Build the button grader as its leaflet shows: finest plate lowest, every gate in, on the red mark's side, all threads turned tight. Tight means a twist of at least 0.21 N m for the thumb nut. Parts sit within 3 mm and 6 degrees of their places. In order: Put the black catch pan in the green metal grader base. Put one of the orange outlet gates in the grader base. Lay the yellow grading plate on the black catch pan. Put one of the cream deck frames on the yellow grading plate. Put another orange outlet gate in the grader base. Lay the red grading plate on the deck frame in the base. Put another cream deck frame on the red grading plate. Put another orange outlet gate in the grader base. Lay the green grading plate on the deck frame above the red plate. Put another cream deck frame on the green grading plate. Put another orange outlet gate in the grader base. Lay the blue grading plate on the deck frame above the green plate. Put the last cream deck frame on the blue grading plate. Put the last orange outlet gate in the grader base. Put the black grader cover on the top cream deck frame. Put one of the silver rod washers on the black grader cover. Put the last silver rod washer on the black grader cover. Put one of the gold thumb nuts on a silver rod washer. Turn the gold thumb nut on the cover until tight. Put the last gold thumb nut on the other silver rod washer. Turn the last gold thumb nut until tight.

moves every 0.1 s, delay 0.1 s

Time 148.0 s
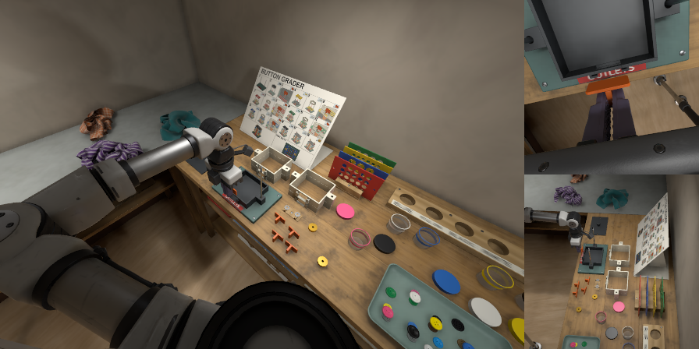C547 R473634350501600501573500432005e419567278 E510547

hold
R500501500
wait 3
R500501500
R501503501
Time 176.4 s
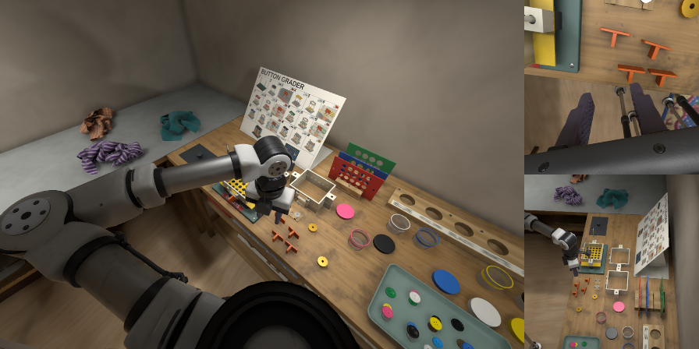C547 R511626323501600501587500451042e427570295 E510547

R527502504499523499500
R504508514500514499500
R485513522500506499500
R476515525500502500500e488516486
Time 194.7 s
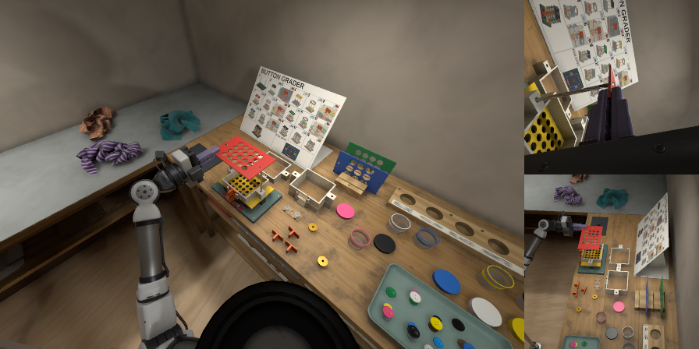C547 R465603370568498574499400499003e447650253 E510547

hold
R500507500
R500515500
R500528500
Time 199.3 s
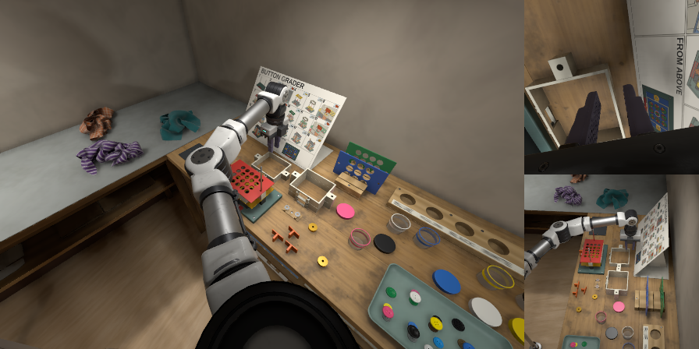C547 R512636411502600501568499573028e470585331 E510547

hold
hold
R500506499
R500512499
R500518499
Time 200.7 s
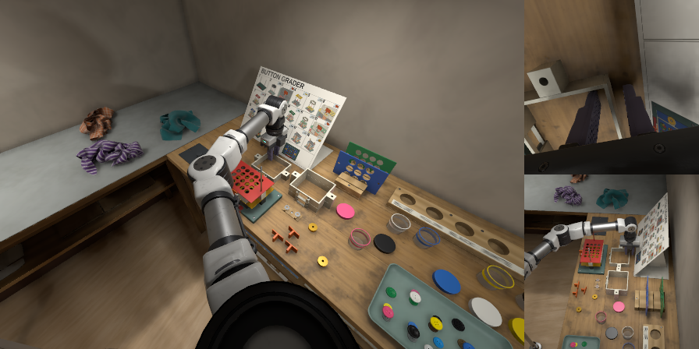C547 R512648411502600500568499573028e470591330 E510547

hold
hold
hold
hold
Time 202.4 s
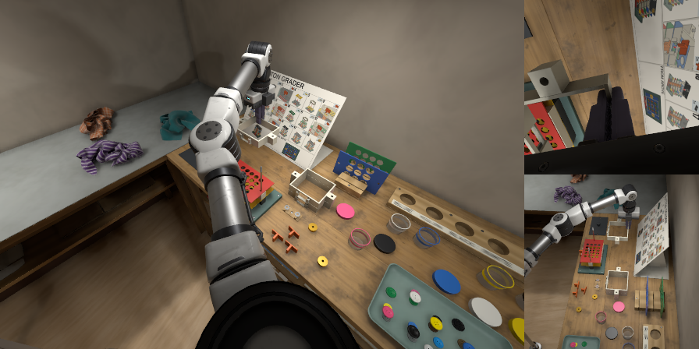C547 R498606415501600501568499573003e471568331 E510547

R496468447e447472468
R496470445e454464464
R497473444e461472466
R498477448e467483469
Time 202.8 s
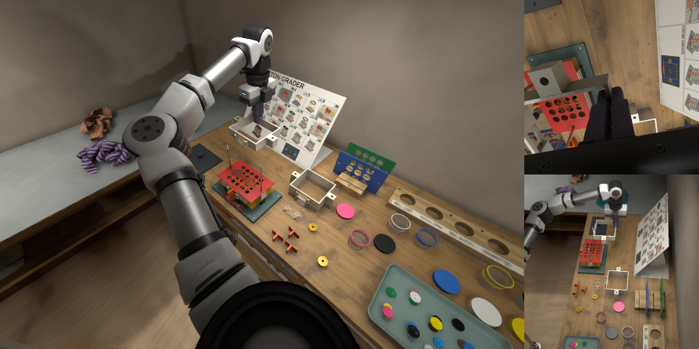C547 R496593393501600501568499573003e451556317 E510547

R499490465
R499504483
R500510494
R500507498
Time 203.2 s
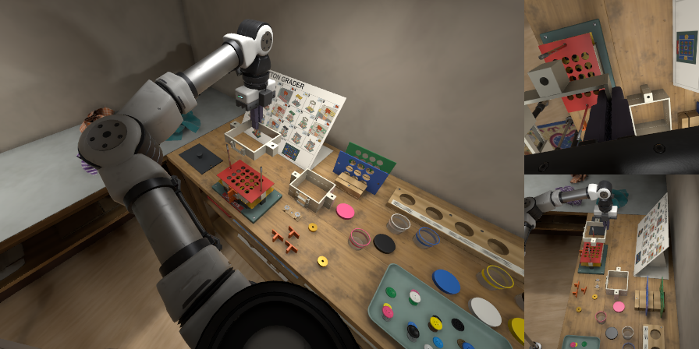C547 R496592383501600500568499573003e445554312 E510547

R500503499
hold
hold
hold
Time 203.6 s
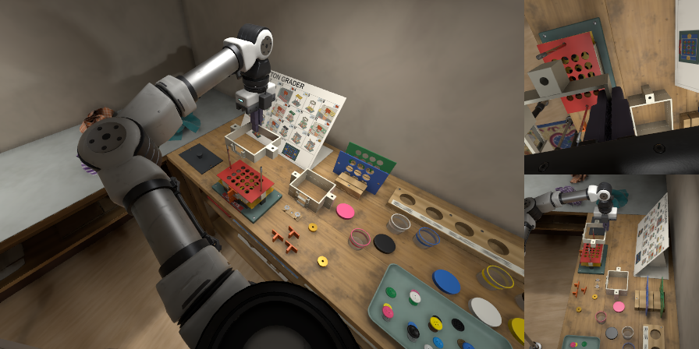C547 R496593383501600500568499573003e445555311 E510547

hold
R496502498
R492504496
R485507494
R481509493500500499500
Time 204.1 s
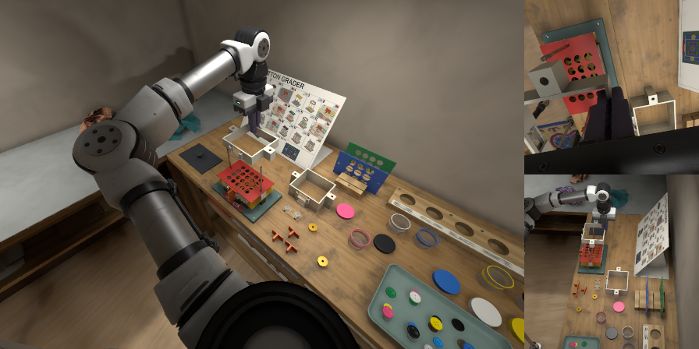C547 R493595381501600500568499573003e442556309 E510547

R484512494
R491513497
R497509499
hold
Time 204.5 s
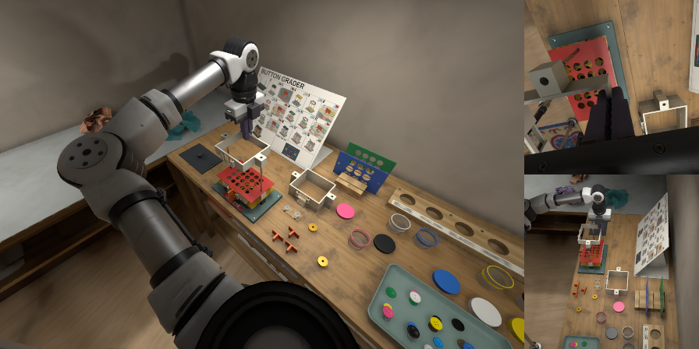C547 R488600380502600500568498573003e438559306 E510547

hold
R500500500
R500502500
R500505500
R500506500
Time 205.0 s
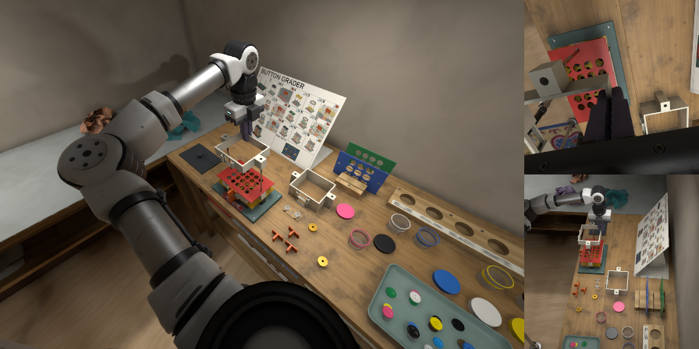C547 R488601380502600500568498573003e438560306 E510547

R500506500
hold
hold
hold
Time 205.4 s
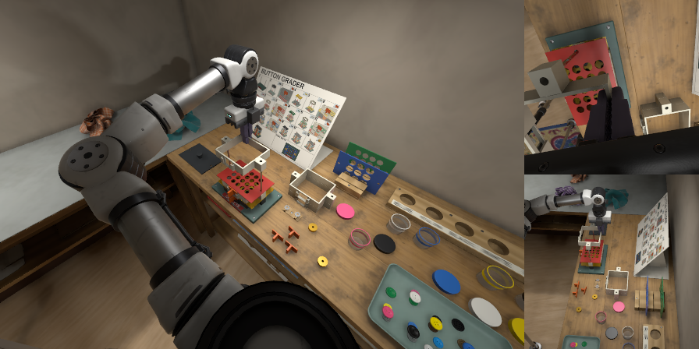C547 R488602380502600500568498573003e438560306 E510547

R500507499
R500515500
R500528500
R500537500
R500544500
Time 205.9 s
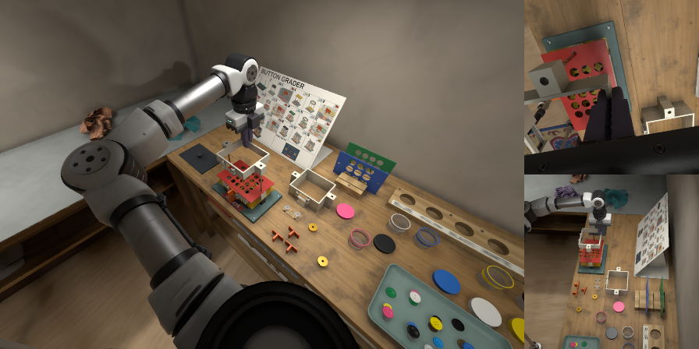C547 R488611380502600500568499573003e436566306 E510547

R500543500500500501500
R500534499
R500522499
R500511500
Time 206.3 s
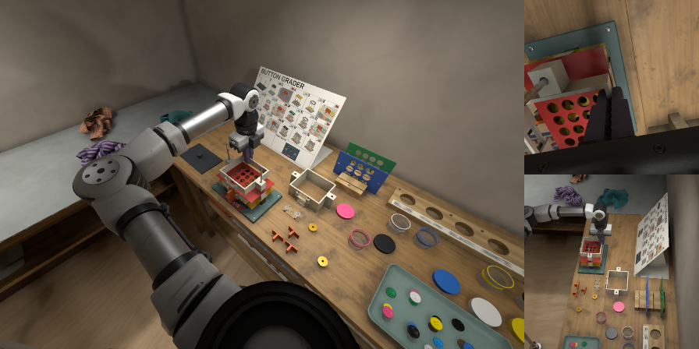C547 R488627380501600500568499573003e435572306 E510547

hold
hold
R500500500500500500515
hold
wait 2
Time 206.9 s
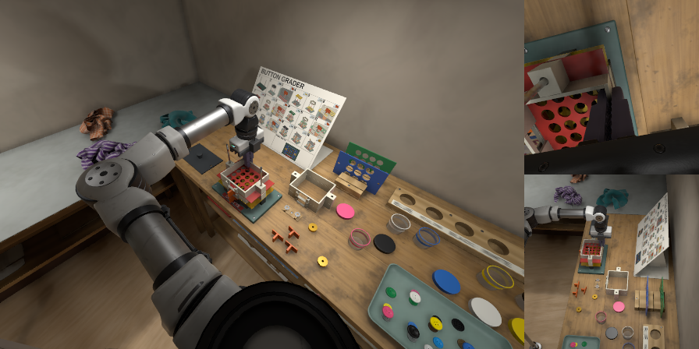C547 R488628380501600500568499573007e435573306 E510547

hold
hold
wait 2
R500489500
R501477498500502500524e500492499
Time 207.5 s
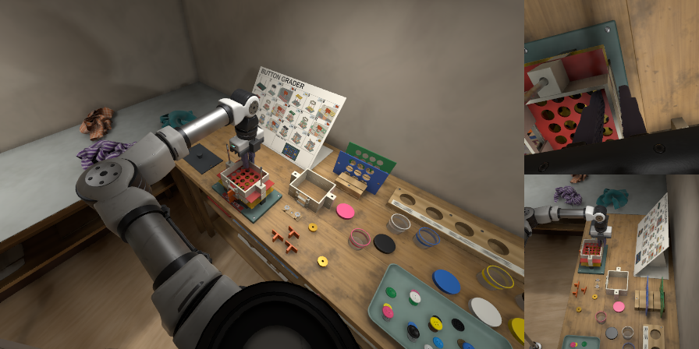C547 R488628380501600500568499573018e435572306 E510547

R504469489500511500500e498489496
R509470477500522500500
R515480460500529500500
R520492446500531500500
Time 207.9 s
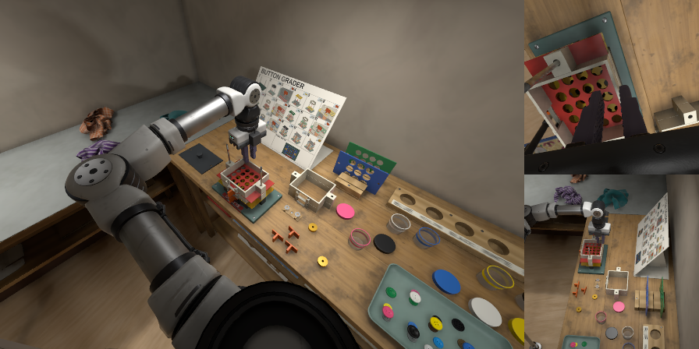C547 R491616373501600501582499557033e433567302 E510547

R522500440499532500500
R523501439499533500500
R523500439499533499500e489508485
R523500438499533499500e491510488
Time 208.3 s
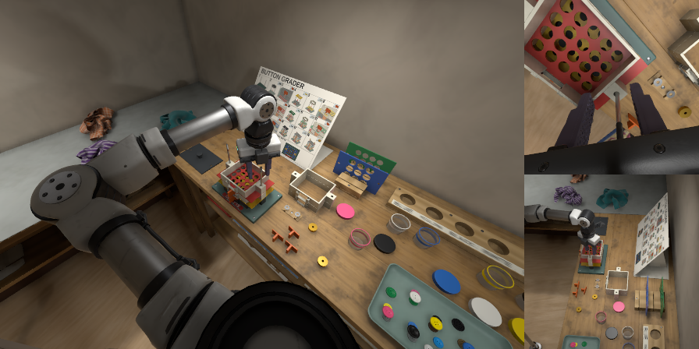C547 R500615348501600501599499514042e427569295 E510547

R523501439499533500500
R524502440499533500500
R524506448499533500500
R524514460499533499500
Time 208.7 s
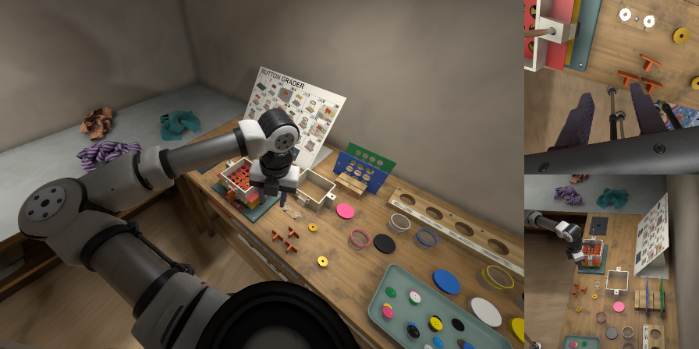C547 R510616323501600501594500467042e426571293 E510547

R525528484499533499500
R524540504499531500500
R518539511500522500500
R510531508500513500500
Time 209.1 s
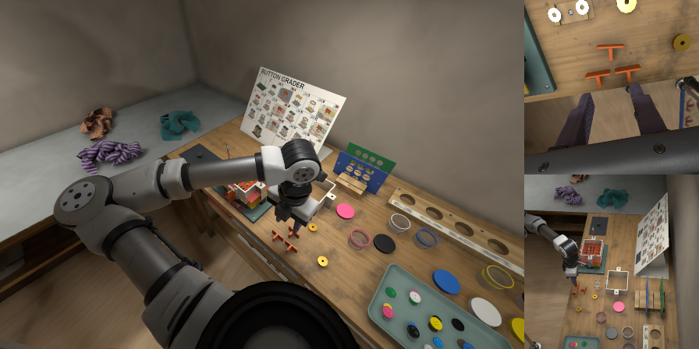C547 R519626318501600500573499432042e430577300 E510547

R504520505500506499500
R502512503500503499500e500511500
R501506502
hold
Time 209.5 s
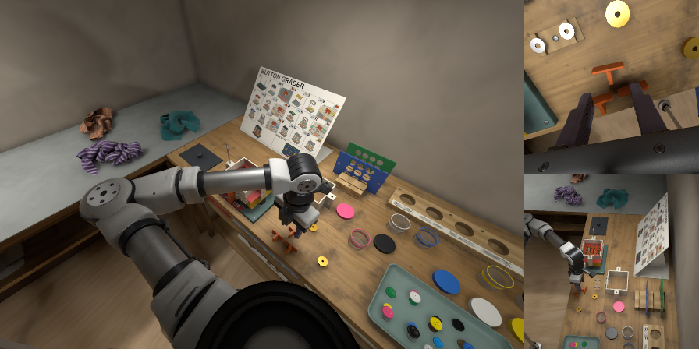C547 R522636320501600500563499422042e433583303 E510547

hold
R500500500
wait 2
R500506500500500500484
R500512501
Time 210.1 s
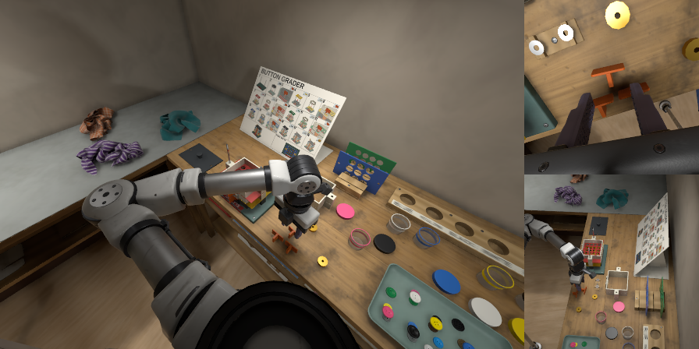C547 R522637320501600500563499423042e433584303 E510547

R500518501
R500520501
R500520500
R500517500
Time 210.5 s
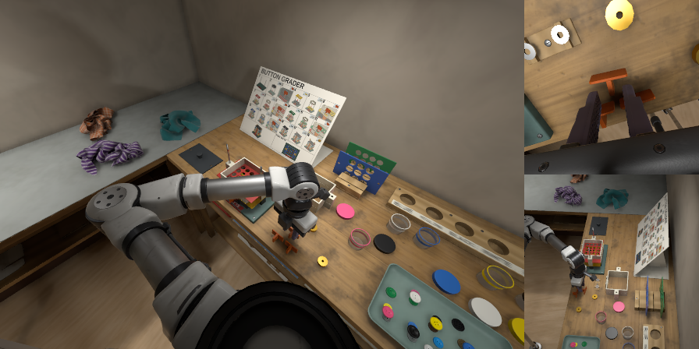C547 R522644321501600500563499423026e433587303 E510547

R500510500
hold
hold
R500500500500500500474
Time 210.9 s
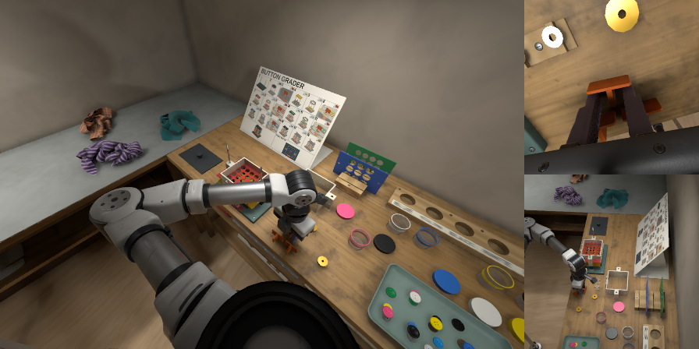C547 R522648321502600500563499423026e433589303 E510547

hold
hold
hold
hold
hold
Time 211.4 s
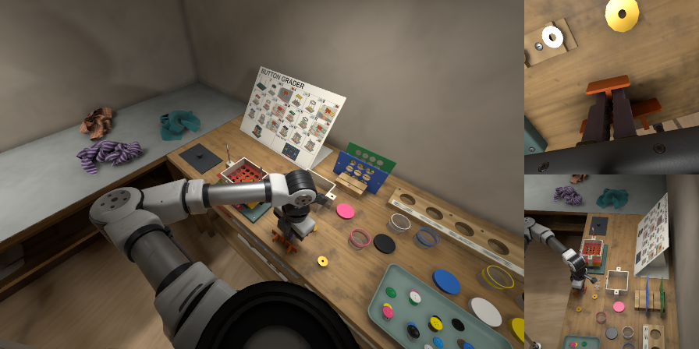C547 R522648321501600500563499423005e433589303 E510547

hold
hold
R500486500
R500470500
R500455500501499501500e501479504
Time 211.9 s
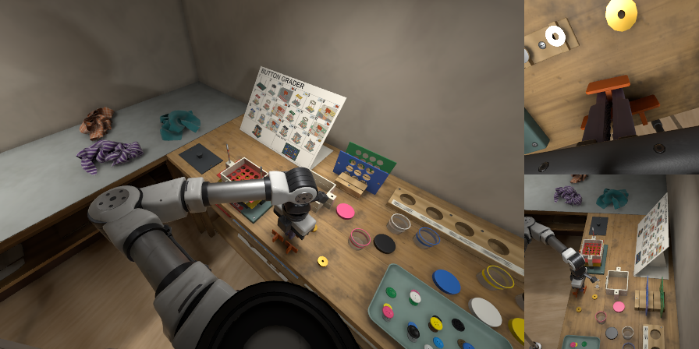C547 R522642321502600500563499423005e433585303 E510547

R498448501500497501500
R490451506500497500500
R479461513499497500500
R466475521499497500500e482475472
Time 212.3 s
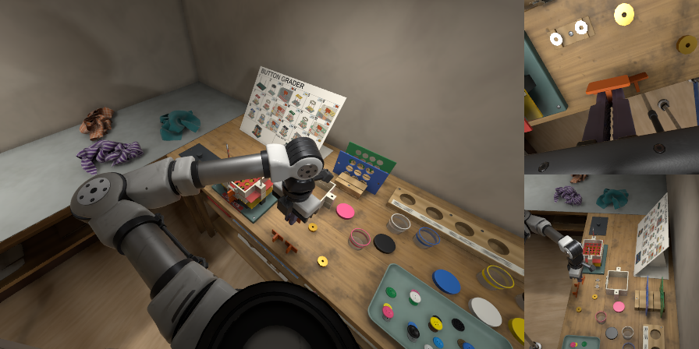C547 R518622323501600501566500425005e430576301 E510547

R456485527500497500500e478480464
R450490530500497500500
R449492531500497500500
R449493532500497501500
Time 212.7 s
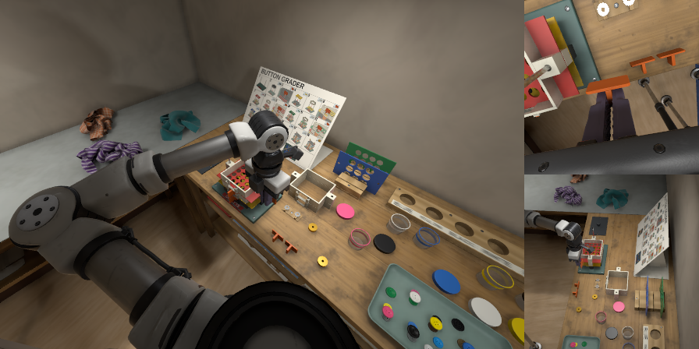C547 R501618333502600500569499428005e424572290 E510547

R449493531501497501500e491485476
R449494531501497501500e494483481
R452495528501497501500e496491487
R469503519500498500500e497500493
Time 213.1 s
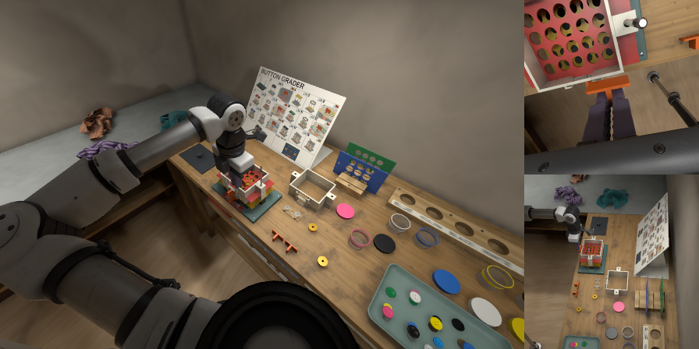C547 R477615348501600501572500431005e419568279 E510547

R486511509e499504498
R496511503e500506501
R499507501
R499504501
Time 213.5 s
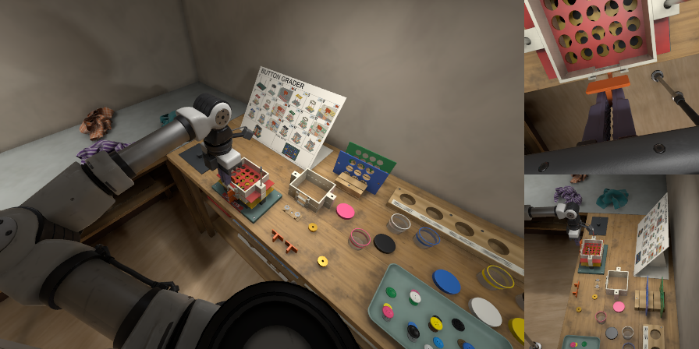C547 R473618350501600500573500432005e419570278 E510547

hold
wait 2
R500501500
R501503500
R501505500
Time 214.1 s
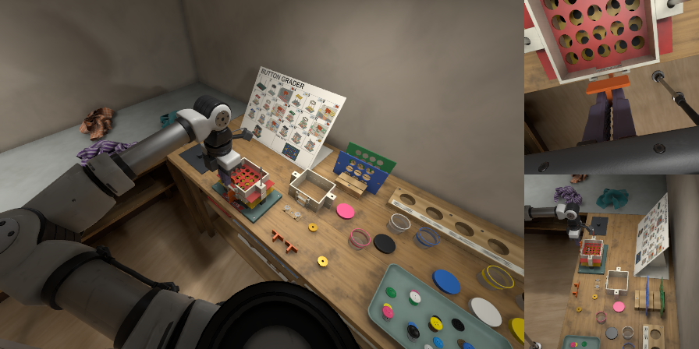C547 R473619350501600501573500432005e419570278 E510547

R500506500
R500505500
R500505500
R501505501
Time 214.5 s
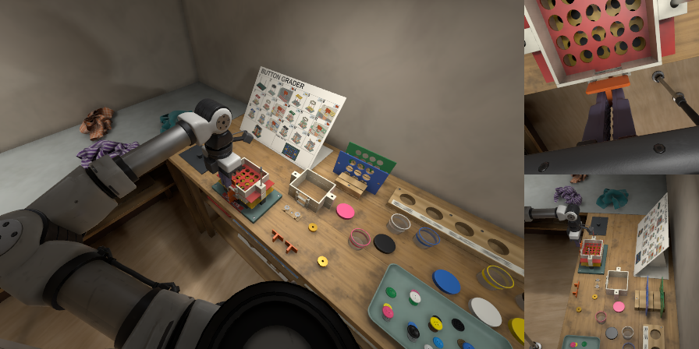C547 R473621350501600500573500432005e419571278 E510547

R501505501
R500505501
R500505500
R500506500
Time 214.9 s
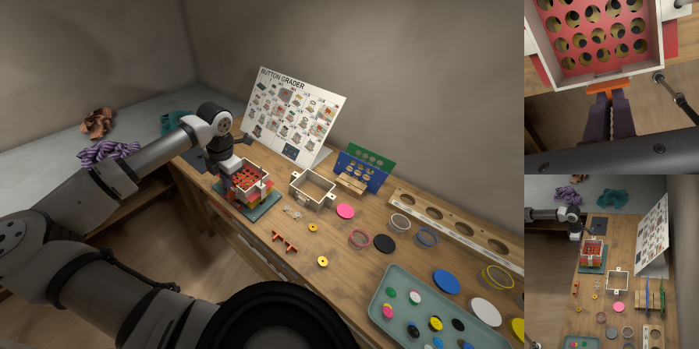C547 R473623351501600501573500432005e419572279 E510547

R500506500
R500505500
R500505500
R500505500
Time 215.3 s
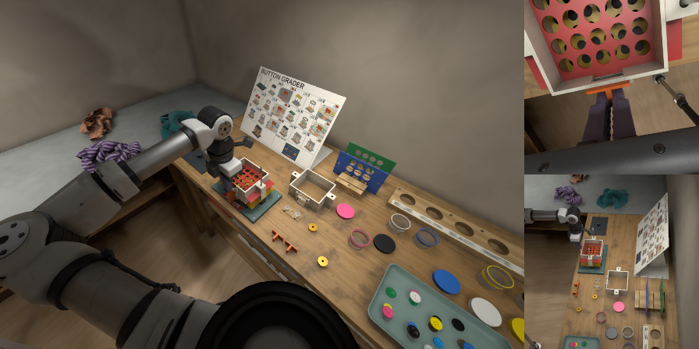C547 R473626351501600501573500432005e419573279 E510547

R500505500
R500504500
hold
hold
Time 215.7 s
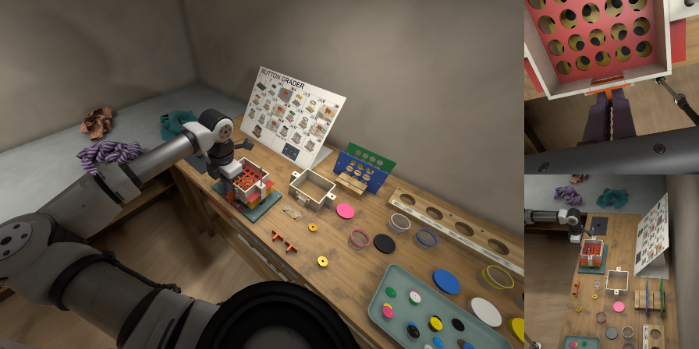C547 R473628351501600501573500432005e419574279 E510547

R500501500500500500510
hold
hold
hold
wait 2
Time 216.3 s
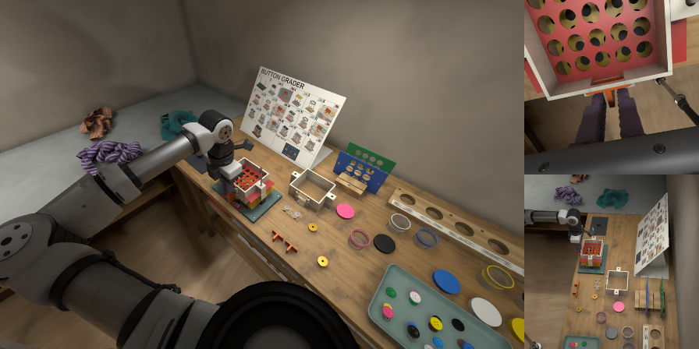C547 R473628351501600501573500432015e419574279 E510547

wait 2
R500487500
R502475501500502500507
R514470506500508500500
R528475512500514500500
